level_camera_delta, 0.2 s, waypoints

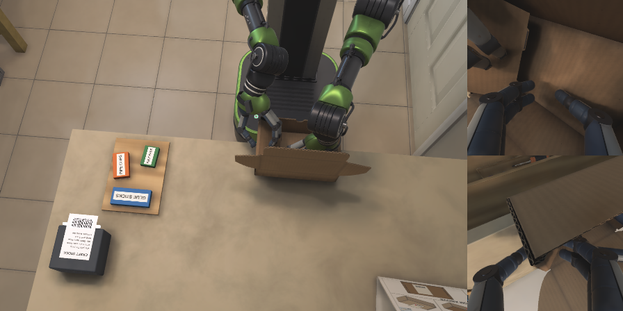R 61 1138 499, 23 67 -71, 91 -40 -9, 43, tips 0 -30 145, 12 31 146, -12 29 146. L 161 1164 454, -46 88 -9, 87 47 15, 30, tips 0 24 145, 12 -24 146, -12 -23 146. Base. Camera 1193, -2 93 37, 100 2 0

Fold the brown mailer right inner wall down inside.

R501509497506499523493t500504500i500495500m500497500 L503514502501500500529t500529503i500500501m500500500 B500500500
